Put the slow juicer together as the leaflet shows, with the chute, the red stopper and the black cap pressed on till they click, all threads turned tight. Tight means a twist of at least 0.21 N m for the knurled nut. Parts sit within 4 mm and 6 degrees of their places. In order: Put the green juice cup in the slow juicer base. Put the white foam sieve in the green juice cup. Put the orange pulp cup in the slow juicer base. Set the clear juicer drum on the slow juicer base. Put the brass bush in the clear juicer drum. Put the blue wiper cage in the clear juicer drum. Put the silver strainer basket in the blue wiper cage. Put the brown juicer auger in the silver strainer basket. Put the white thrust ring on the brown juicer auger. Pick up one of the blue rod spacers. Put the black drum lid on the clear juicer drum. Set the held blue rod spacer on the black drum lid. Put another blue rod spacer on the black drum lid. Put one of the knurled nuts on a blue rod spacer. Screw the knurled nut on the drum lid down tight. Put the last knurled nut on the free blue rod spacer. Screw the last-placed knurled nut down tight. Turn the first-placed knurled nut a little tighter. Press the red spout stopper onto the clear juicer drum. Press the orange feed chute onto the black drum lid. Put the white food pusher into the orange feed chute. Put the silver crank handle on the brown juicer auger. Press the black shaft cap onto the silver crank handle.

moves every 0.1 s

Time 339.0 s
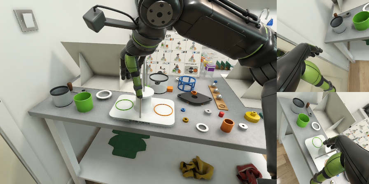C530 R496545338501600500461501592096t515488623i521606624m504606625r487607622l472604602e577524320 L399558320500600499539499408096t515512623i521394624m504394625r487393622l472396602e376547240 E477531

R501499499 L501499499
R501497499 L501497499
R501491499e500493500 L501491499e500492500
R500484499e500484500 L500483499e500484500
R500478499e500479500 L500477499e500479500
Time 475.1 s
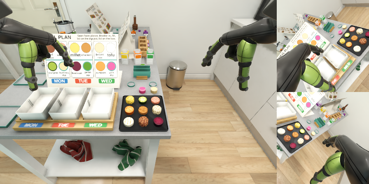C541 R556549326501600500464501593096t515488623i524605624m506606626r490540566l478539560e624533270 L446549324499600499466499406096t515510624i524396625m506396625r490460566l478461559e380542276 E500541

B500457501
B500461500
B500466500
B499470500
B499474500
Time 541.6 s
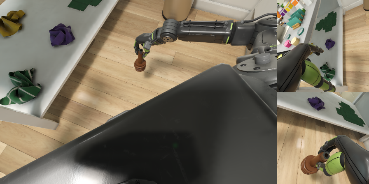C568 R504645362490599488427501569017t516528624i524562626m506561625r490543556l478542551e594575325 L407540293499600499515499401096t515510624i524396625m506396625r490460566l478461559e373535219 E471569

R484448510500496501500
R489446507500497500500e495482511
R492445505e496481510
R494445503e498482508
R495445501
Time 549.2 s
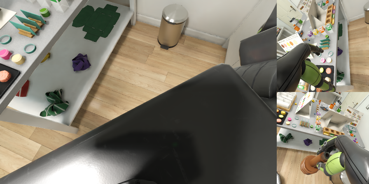C568 R508515341489599487425501566016t514529624i527560625m505561626r490543556l478542551e582524335 L407541293500600499515499401096t515510624i524396625m506396625r490460566l478461559e373535218 E472569

Rt506537483i493479490 E551451
E581422
E596408
Ri491480490 E589414
Rt507538482 E562441
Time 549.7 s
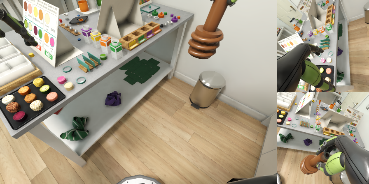C547 R546521325485599492455501589015t514529624i528558625m505561626r490543556l478542551e613530293 L434547318499600499477499403096t515510624i524396625m506396625r490460566l478461559e375540262 E493548

hold
hold
hold
hold
hold
hold
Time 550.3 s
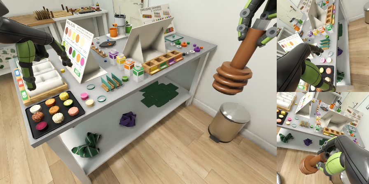C541 R557523318485599494465501594016t516530624i526560625m505561626r490543556l478542551e619532278 L445549324499600499466499406096t515510624i524396625m506396625r490460566l478461559e380543275 E500541

R499498498502499497500
R499497498505500494500t505534485i494478490m501482490e499492497
R498497498506500493500t504531487i494480491m501484491
R499497497505500494500t503530488i495481492m500485492e500492495
Rt502530489i497483493m499487494
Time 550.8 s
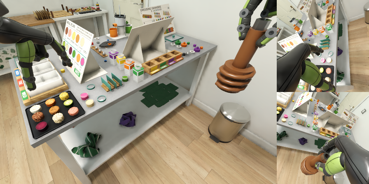C541 R557523318494600501465497593018t518528624i522561625m506561625r490543556l478542551e619528277 L445549324499600499466499406096t515510624i524396625m506396625r490460566l478461559e380543275 E500541

Rt500529489i498484494
L500499499
R500498499t500528490m500488495
Rt499527490
hold
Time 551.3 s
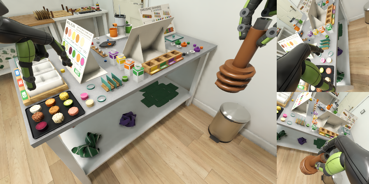C541 R557522318494600501465497594018t518528624i523561625m506561625r490543556l478542551e619528276 L445549324499600499466499406096t515510624i524396625m506396625r490460566l478461559e380543275 E500541

R499498498
R499498497i498485494
hold
hold
hold
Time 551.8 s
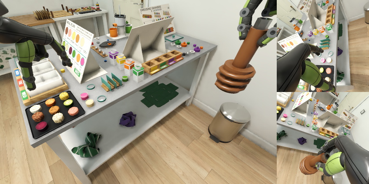C541 R556522318494600501465497594018t517528624i524560625m506561625r490543556l478542551e619528277 L445549324499600499466499406096t515510624i524396625m506396625r490460566l478461559e380543275 E500541

Rt499527491i497485494 B500501499
B498505497
B497510493
B495516489
B494522486
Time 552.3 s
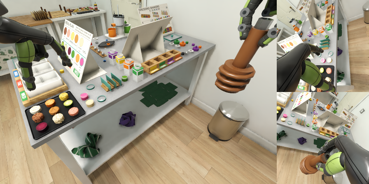C541 R556522318494600501465497594018t515528625i523560625m506562625r490543556l478542551e618528276 L445548324499600499466499406096t515510624i524396625m506396625r490460566l478461559e379543274 E500541

B492528482
B491532478
B489537475
R500498499 B488542473
B487546470
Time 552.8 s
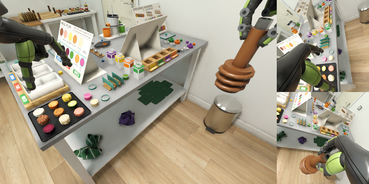C541 R556522318494600501465497594018t514528625i523560625m506562625r490543556l478542551e618528276 L445548324499600499466499406096t515510624i524396625m506396625r490460566l478461559e379543274 E500541

B487550467
B486554464
B485557461
B484560459
B483563458
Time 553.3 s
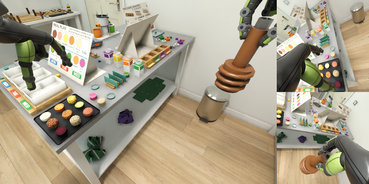C541 R556522318494600501465497594018t514528625i523560625m506562625r490543556l478542551e618528277 L445549324499600499466499406096t515510624i524396625m506396625r490460566l478461559e379543275 E500541

B482566457
B482568456
B482569454
B482569453
B482570453
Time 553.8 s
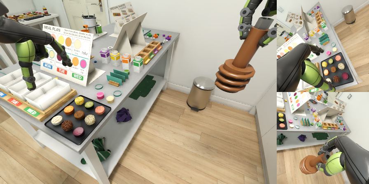C541 R557522318494600501465497594018t514528625i523560625m506562625r490543556l478542551e619528277 L445548324499600499466499406096t515510624i524396625m506396625r490460566l478461559e380543275 E500541

B482570454
B482570454
B482569454
B482567455
B483565457
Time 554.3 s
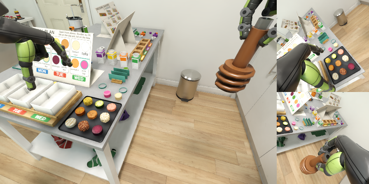C541 R557522318494600501465497594018t514528625i523560625m506562625r490543556l478542551e619528277 L445549324499600499466499406096t515510624i524396625m506396625r490460566l478461559e380543275 E500541

B483563458
Rt502528490i498487495m500487494 B484561460
B484558462
B485554464
B486550466
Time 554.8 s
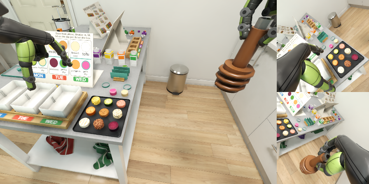C541 R557522318494600501465497594018t515528625i524560625m506562625r490543556l478542551e619528277 L445549324499600499466499406096t515510624i524396625m506396625r490460566l478461559e380543275 E500541

B488547469
B489542472
B489537475
B490532478
B492528481
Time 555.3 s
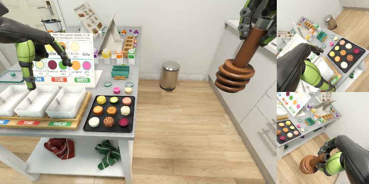C541 R557522318494600501465497594018t515528625i524560625m506562625r490543556l478542551e619528277 L445549324499600499466499406096t515510624i524396625m506396625r490460566l478461559e380543275 E500541

B494522485
B495517489
B497511493
B498506496
B500503499
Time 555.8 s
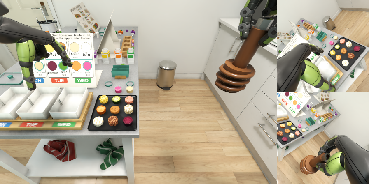C541 R557522318494600501465497594018t515528625i524560625m506562625r490543556l478542551e620528277 L445549324499600499466499406096t515510624i524396625m506396625r490460566l478461559e380543275 E500541

B500504500
B500508500
B500514500
B500519500
B500523500
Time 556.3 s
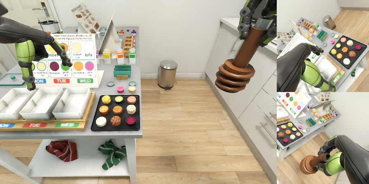C541 R556522318494600501465497594018t515528625i524560625m506562625r490543556l478542551e618528277 L444548324499600499466499406096t515510624i524396625m506396625r490460566l478461559e379543274 E500541

B500527500
B500532500
B500536500
Rt503528489 B500539500
B500543500
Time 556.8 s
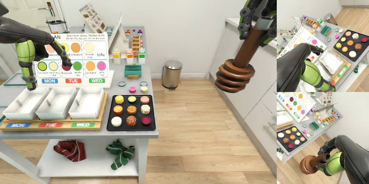C541 R556522318494600501465497594018t515528624i524560625m506562625r490543556l478542551e618528277 L445548324499600499466499406096t515510624i524396625m506396625r490460566l478461559e379543275 E500541

B500547500
B500551500
B500554500
B500556500
B500558499
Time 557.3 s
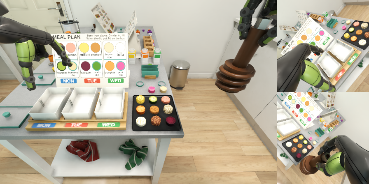C541 R557522318494600501465497594017t515528624i524560625m506562625r490543556l478542551e619528277 L445549324499600499466499406096t515510624i524396625m506396625r490460566l478461559e379543275 E500541

B500561499
B500564500
B500566500
B500567500
B500568500
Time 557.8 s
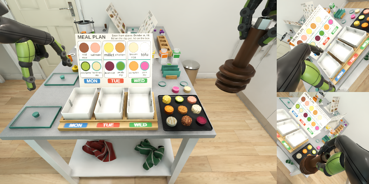C541 R557522318494600501465497594017t515528624i524560625m506562625r490543556l478542551e619528277 L445549324499600499466499406096t515510624i524396625m506396625r490460566l478461559e379543275 E500541

B500569500
B500569499
B500570499
B500570500
B500570500
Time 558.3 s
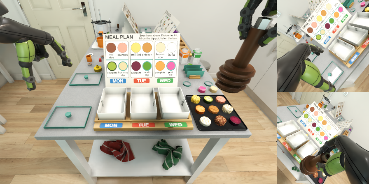C541 R557522318494600501465497594017t515528624i524560625m506562625r490543556l478542551e615528277 L445549324499600499466499406096t515510624i524396625m506396625r490460566l478461559e376543275 E500541

B500569500
B500568500
B500567500
Rt503527490m500486493 B500565499
B500563499
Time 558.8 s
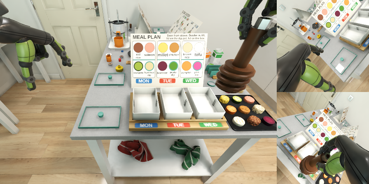C541 R557522318494600501465497594017t515528624i524560625m506562625r490543556l478542551e619528277 L445549324499600499466499406096t515510624i524396625m506396625r490460566l478461559e380543275 E500541

B500561500
B500559500
B500557500
B500554500
B500551500
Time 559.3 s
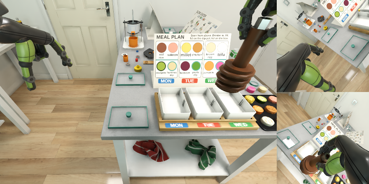C541 R557522318494600501465497594018t516528624i524560625m506562625r490543556l478542551e619528277 L445549324499600499466499406096t515510624i524396625m506396625r490460566l478461559e380543275 E500541

B500547500
B500543500
B500540500
B500536499
B500532499
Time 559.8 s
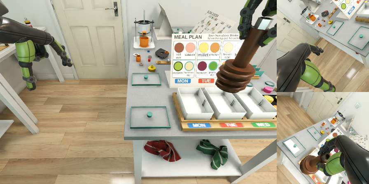C541 R557522318494600501465497594018t516528624i524560625m506562625r490543556l478542551e619528277 L445549324499600499466499406096t515510624i524396625m506396625r490460566l478461559e380543275 E500541

B500528500
B500523500
B500519500
B500514500
B500510500
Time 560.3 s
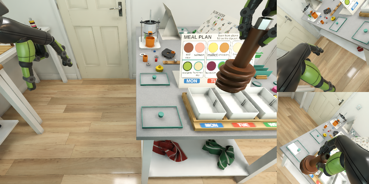C541 R557522318494600501465497594018t516528624i524560625m506562625r490543556l478542551e619528276 L445549324499600499466499406096t515510624i524396625m506396625r490460566l478461559e380543275 E500541

B500505500
hold
hold
hold
hold
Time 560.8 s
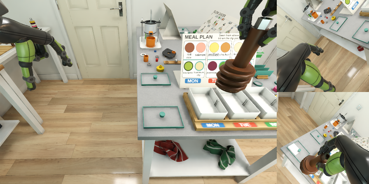C541 R557522318494600501465497594018t516528624i524560625m506562625r490543556l478542551e618528277 L445548324499600499466499406096t515510624i524396625m506396625r490460566l478461559e379543275 E500541

hold
hold
B500503497
B500507490
B500512483
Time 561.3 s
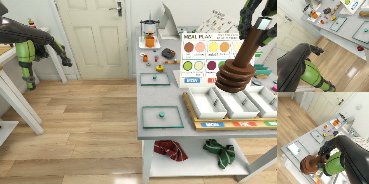C541 R556522318494600501465497594018t516528624i524560625m506562625r490543556l478542551e618528277 L445548324499600499466499406096t515510624i524396625m506396625r490460566l478461559e379543275 E500541

B500517477
B500522470
B501527463
B501532457
B501536452
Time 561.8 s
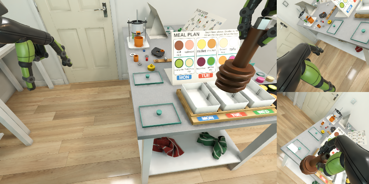C541 R556522318494600501465497594018t516528624i524560625m506562625r490543556l478542551e617528275 L445548324499600500466499406096t515510624i524396625m506396625r490460566l478461559e378543277 E500541

B501540446
B502543441
B502547436
B503550432
B503553427
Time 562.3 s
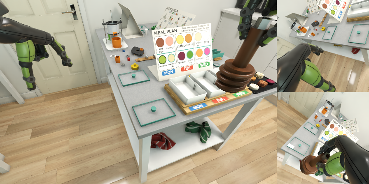C541 R557522318494600501465497594018t516528624i524560625m506562625r490543556l478542551e618528277 L445548324499600499466499406096t515510624i524396625m506396625r490460566l478461559e379543275 E500541

B503556424
B503558421
B504559419
B504560418
B504561417
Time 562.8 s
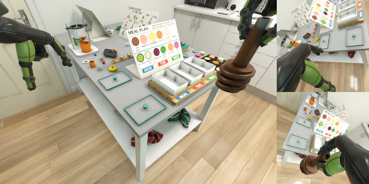C541 R557522318494600501465497594018t516528624i524560625m506562625r490543556l478542551e619528277 L445548324499600500466499406096t515510624i524396625m506396625r490460566l478461559e379543275 E500541

B504562416
Rt501527490 B504562415
B504562416
B504561417
B504559419
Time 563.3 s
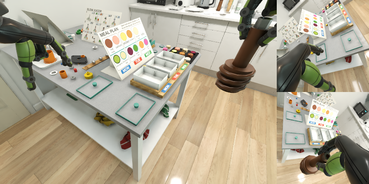C541 R557522318494600501465497594018t515528624i524560625m506562625r490543556l478542551e619528277 L445548324499600500466499406096t515510624i524396625m506396625r490460566l478461559e380543275 E500541

B504558421
B503556424
B503553427
B503550431
B502548435
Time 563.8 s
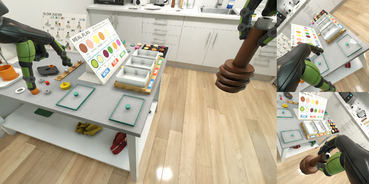C541 R557522318494600501465497594018t515528624i524560625m506562625r490543556l478542551e619528277 L445549324499600499466499406096t515510624i524396625m506396625r490460566l478461559e380543275 E500541

B502544439
B502540444
B501537450
B500533457
B501528463
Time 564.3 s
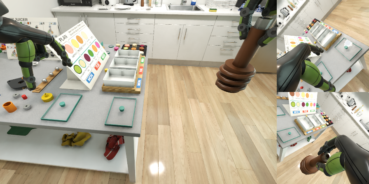C541 R557522318494600501465497594018t515528624i524560625m506562625r490543556l478542551e619528276 L445549324499600499466499406096t515510624i524396625m506396625r490460566l478461559e380543275 E500541

B501522469
B500518475
B500513482
B500508489
B500503495
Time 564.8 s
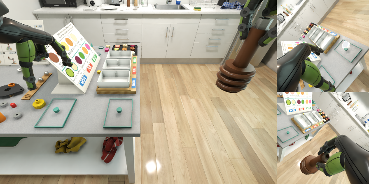C541 R557522318494600501465497594018t515528624i524560625m506562625r490543556l478542551e619528276 L445549324499600499466499406096t515510624i524396625m506396625r490460566l478461559e380543275 E500541

B500503499
B500506500
B500511500
B501517500
B501522501
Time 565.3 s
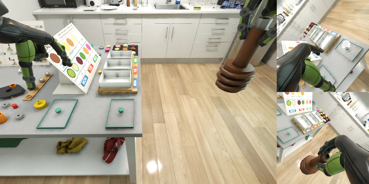C541 R556522318494600501465497594018t515528624i524560625m506562625r490543556l478542551e618528277 L445548324499600499466499406096t515510624i524396625m506396625r490460566l478461559e378543275 E500541

B501526501
B501530500
B501534500
B502538500
B502542500
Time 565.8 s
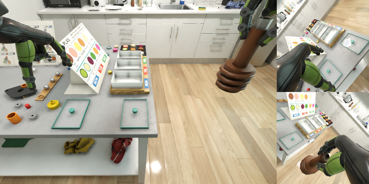C541 R557522318494600501465497594018t515528624i524560625m506562625r490543556l478542551e618528277 L445548324499600499466499406096t515510624i524396625m506396625r490460566l478461559e379543275 E500541

B502546500
B502549500
B502552500
B502556500
B502559500
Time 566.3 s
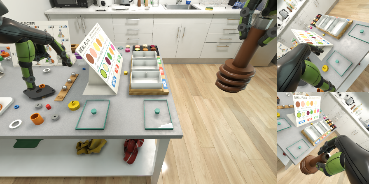C541 R556522318494600501465497594018t515528624i524560625m506562625r490543556l478542551e618528277 L445548324499600499466499406096t515510624i524396625m506396625r490460566l478461559e379543275 E500541

B503561500
B503563500
B503565500
B502567500
B502568500
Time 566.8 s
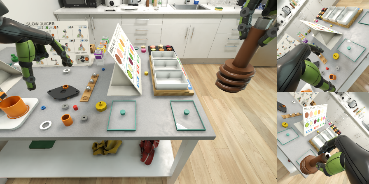C541 R557522318494600501465497594018t515528624i524560625m506562625r490543556l478542551e615528276 L445549324499600499466499406096t515510624i524396625m506396625r490460566l478461559e376543275 E500541

B503569500
B503570501
B503570501
B503570500
B503570500
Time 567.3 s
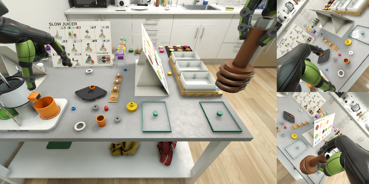C541 R557522318494600501465497594018t515528624i524560625m506562625r490543556l478542551e619528276 L445549324499600499466499406096t515510624i524396625m506396625r490460566l478461559e380543275 E500541

B503569500
B503568500
B502567500
B502565500
B503563500
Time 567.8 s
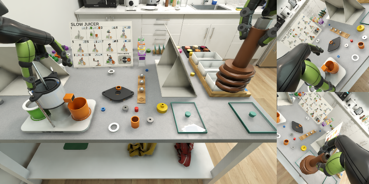C541 R557522318494600501465497594018t515528624i524560625m506562625r490543556l478542551e619528276 L445549324499600499466499406096t515510624i524396625m506396625r490460566l478461559e380543275 E500541

B503561500
B502558500
Rt503528490 B502555500
B502553500
B502550500
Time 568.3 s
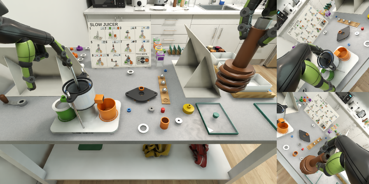C541 R557522318494600501465497594018t515528624i524560625m506562625r490543556l478542551e619528277 L445549324499600499466499406096t515510624i524396625m506396625r490460566l478461559e380543275 E500541

B502546500
B502542501
B501538500
B501534500
B501530500
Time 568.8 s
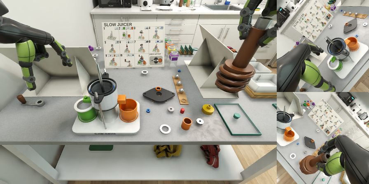C541 R557522318494600501465497594018t516528624i524560625m506562625r490543556l478542551e619528276 L445549324499600499466499406096t515510624i524396625m506396625r490460566l478461559e380543275 E500541

B501525500
B501521500
B501516500
B501511500
B500507500
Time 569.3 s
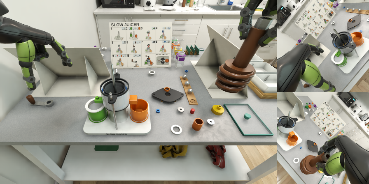C541 R557522318494600501465497594018t516528624i524560625m506562625r490543556l478542551e620528276 L445549324499600499466499406096t515510624i524396625m506396625r490460566l478461559e380543275 E500541

hold
hold
hold
hold
hold
